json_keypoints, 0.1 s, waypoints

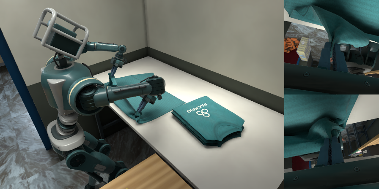R 357 -145 872, -72 0 -69, 1 -100 -1, 4. L 414 293 945, -58 0 -82, 1 -100 -1, 7. Base. Camera -181 -1036 1640, 46 71 -53, 81 -58 -9
{"right": {"points": [443.6, -144.8, 955.2, 356.9, -133.0, 872.2, 357.1, -156.6, 872.0]}, "left": {"points": [483.2, 293.1, 1042.9, 414.3, 279.5, 944.7, 414.0, 306.3, 944.8]}, "base": [0.0, 0.0, 0.000]}

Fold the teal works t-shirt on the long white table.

{"right": {"points": [457.9, -144.5, 941.2, 365.7, -133.7, 864.3, 365.9, -155.8, 864.2]}, "left": {"points": [503.4, 292.6, 1021.5, 435.4, 278.7, 922.6, 435.1, 306.6, 922.8]}, "base": [0.2, 0.0, 0.000]}
